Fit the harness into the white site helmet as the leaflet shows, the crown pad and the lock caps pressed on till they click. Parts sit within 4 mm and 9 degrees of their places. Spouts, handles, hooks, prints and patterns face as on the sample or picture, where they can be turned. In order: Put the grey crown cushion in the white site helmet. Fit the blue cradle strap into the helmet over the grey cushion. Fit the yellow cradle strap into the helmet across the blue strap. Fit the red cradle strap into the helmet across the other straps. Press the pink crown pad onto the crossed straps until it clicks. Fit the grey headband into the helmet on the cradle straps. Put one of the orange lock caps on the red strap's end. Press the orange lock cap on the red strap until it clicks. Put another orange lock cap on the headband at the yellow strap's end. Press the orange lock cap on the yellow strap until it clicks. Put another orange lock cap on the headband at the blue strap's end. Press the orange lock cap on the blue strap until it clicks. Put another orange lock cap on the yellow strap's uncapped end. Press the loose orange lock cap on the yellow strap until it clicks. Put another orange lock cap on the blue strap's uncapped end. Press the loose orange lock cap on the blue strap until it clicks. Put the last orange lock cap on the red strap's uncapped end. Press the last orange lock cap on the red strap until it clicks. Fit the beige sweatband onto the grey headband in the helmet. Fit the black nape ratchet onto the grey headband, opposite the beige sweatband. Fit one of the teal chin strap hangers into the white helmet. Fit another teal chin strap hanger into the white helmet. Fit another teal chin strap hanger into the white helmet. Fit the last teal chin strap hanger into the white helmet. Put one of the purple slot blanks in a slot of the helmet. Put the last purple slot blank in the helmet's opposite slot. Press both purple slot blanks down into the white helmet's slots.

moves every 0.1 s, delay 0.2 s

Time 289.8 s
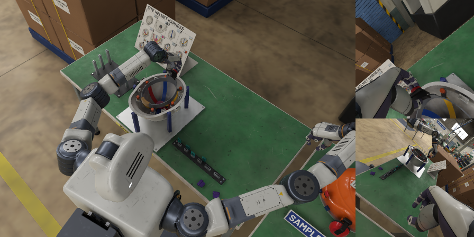C555 R632749396500600500422500562011t515528625i516565625m506544574r490541566l478539559e589711338 L492768513500600500429500430024t515474624i523435625m506435625r489457556l478458551e410738449

L502505500502502501500
L502506500
L501506500
L500508500
L500510500
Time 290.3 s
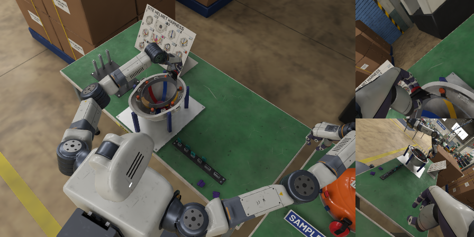C555 R632749396500600500422500562011t515528625i516565625m506544574r490541566l478539559e589711338 L493770513500600502428501431024t515474624i523435625m506435625r489457556l478458551e410739449

L500511501
L500512501
L500514500
L500501501
hold
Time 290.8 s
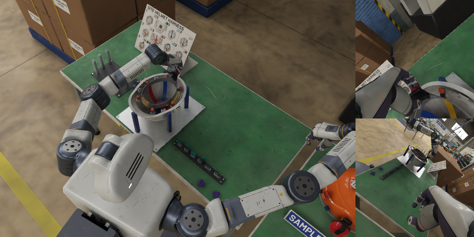C555 R632749396500600500422500562011t515528625i516565625m506544574r490541566l478539559e589711338 L493771513500600502427502431024t514474623i523435625m506434625r489457556l478458551e410739449

Lt503478494m500514494
hold
hold
hold
hold
